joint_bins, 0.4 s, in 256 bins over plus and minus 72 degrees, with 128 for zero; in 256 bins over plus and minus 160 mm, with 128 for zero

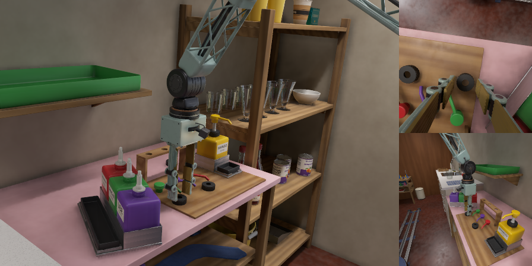R joints 2 56 92 0 33 -2, 878 -32 53, -1 0 -100, 0 100 0, 54. Torso joints 206. Base. Camera 158 827 580, 58 -76 -29, -78 -62 7

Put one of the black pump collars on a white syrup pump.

128 130 128 128 126 128 79 128 128 128 128
